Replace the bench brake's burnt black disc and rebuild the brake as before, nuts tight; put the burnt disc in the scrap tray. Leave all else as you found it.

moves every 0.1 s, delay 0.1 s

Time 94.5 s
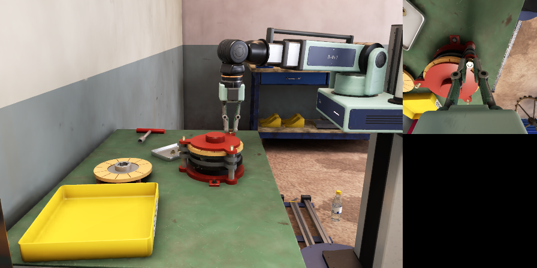C516 R522571512500600500597500522014e545516523

R500500499500430500500
R500500499500430500500
R501500499500429500500
R501500500500429500500
R501500500500429499500
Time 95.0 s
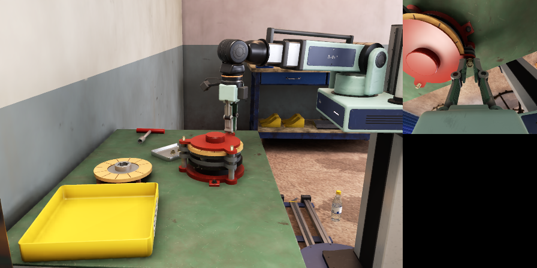C516 R522571512500600500540500592014e545516523

R501500500500429499500
R501500500500429500500
R501500499500429500500
R501500500500430500500
R501500500500430500500
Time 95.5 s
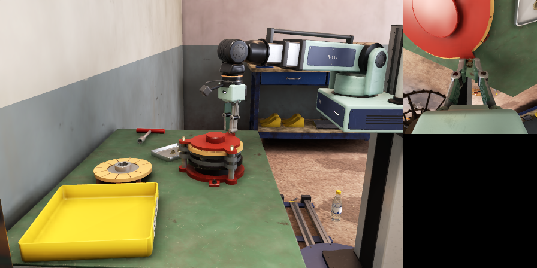C516 R522571512500600500440500580014e545516524

R501500500500430500500
R501500500500429500500
R501500500500429500500
R500500500500429500500
R500500500500429500500
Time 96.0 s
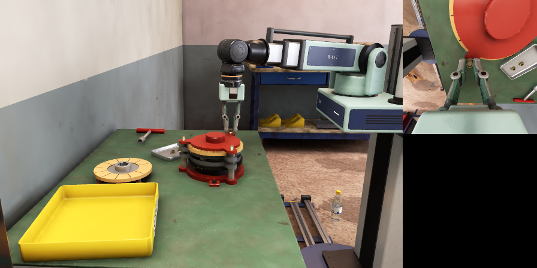C516 R522571512500600500401500489014e545516524

R500500500500429500500
R500500500500430500500
R500500500500430500500
R500500500500430500500
R500500500500429500500
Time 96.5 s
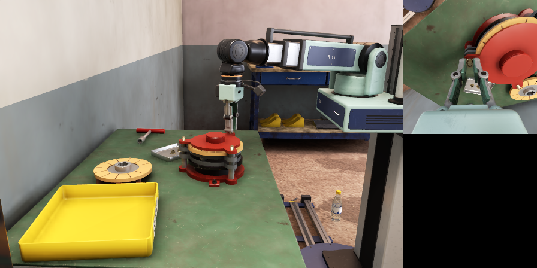C516 R522571512500600500468500405014e544516523

R500500500500439500500
R500500500500456500500
R500500500500475500500
hold
R500500500500496500500
